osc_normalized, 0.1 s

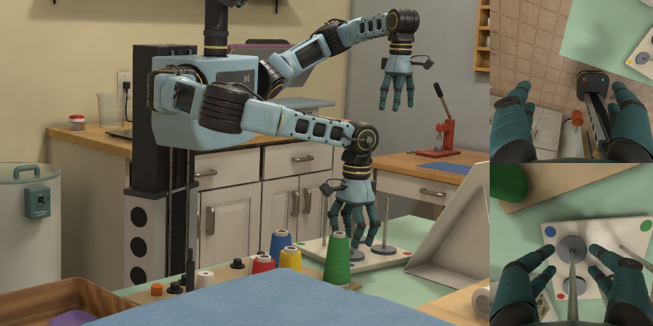R 519 -163 66, 0 -1 -100, -86 51 -1, 48, tips 19 -31 131, 19 33 131, -19 34 131, -19 -32 131. L 449 299 315, 0 0 -100, 0 -100 0, 112, tips 19 66 131, 19 -66 131, -19 -66 131, -19 66 131. Base. Camera 1075 -1655 524, -48 86 -19, 87 49 3

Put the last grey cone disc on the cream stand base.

[0.000, 0.000, 0.000, 0.000, 0.000, 0.000, 0.03, 0.000, 0.000, 0.000, 0.000, -0.006, 0.000, 0.000, -0.012, 0.000, 0.000, 0.000, 0.000, 0.000, 0.000, 0.000, 0.000, 0.000, 0.000, -1.00, 0.000, 0.000, 0.000, 0.000, 0.000, 0.000, 0.000, 0.000, 0.000, 0.000, 0.000, 0.000, 0.000, 0.000, 0.000]
